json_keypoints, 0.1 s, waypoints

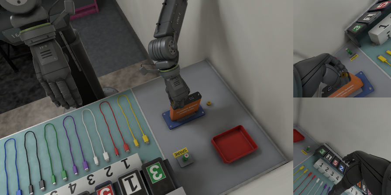R 469 74 379, 0 0 -100, 100 0 0, 81, tips 13 -10 103, 18 89 104, 3 90 105, -11 90 102, -24 88 86. L 493 342 131, 0 0 -100, -100 -9 0, 9, tips 13 -26 104, 20 -48 106, 5 -48 105, -8 -34 52, -17 -33 47. Base. Camera 805 148 774, -50 16 -85, 39 92 -6
{"right": {"points": [469.0, 74.6, 499.3, 418.3, 74.4, 379.4, 518.9, 74.4, 379.1], "thumb": [12.5, -10.3, 103.3], "index": [17.8, 89.0, 104.3], "middle": [3.3, 89.6, 105.3], "ring": [-10.6, 89.9, 102.2], "little": [-23.7, 87.8, 85.8]}, "left": {"points": [493.5, 341.3, 250.9, 478.6, 340.5, 131.0, 507.8, 343.2, 130.9], "thumb": [13.0, -25.9, 103.9], "index": [20.3, -47.6, 106.0], "middle": [4.9, -48.0, 105.5], "ring": [-8.0, -33.6, 52.3], "little": [-17.4, -33.5, 47.1]}, "base": [0.0, 0.0, 0.000]}

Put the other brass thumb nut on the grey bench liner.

{"right": {"points": [468.2, 74.8, 499.4, 417.6, 74.8, 379.6, 518.2, 74.7, 379.3]}, "left": {"points": [492.0, 341.4, 264.0, 482.1, 341.3, 144.0, 502.1, 343.0, 144.0], "thumb": [14.1, -37.7, 100.4], "index": [18.2, -38.9, 101.9], "middle": [4.6, -40.6, 102.1], "ring": [-8.0, -33.6, 50.9], "little": [-17.4, -33.7, 44.8]}, "base": [-0.3, 0.2, 0.000]}
